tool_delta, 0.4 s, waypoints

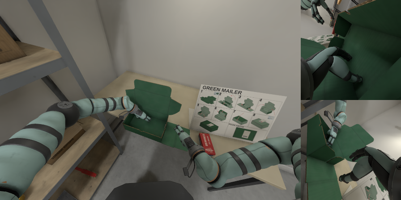R 155 507 247, -3 78 62, -42 -58 70, 60, tips 13 3 104, 18 76 105, 3 75 106. L -44 598 408, 13 95 28, -92 2 39, 61, tips 12 -2 105, 16 -75 105, 3 -76 105. Base. Head -3 39. Camera 613, 0 70 71, 100 -1 0

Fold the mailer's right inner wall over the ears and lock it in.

R498459501492510527501t500500500i500499500m500500500 L502501509498500501499t503498500i505498501m499500500 B500500500
